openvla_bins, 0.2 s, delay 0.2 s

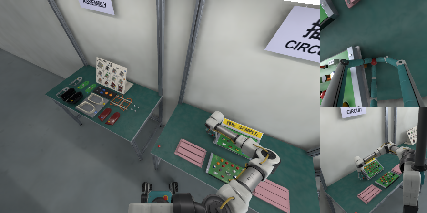R 472 253 1170, 21 60 78, -12 -77 62, 13, tips 0 -12 198, 12 7 199, -11 8 199. Base. Camera 1881, -1 -58 -81

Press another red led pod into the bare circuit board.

128 121 118 128 128 128 30 128 128 128 128 128 128 128 128 128 128 128 128
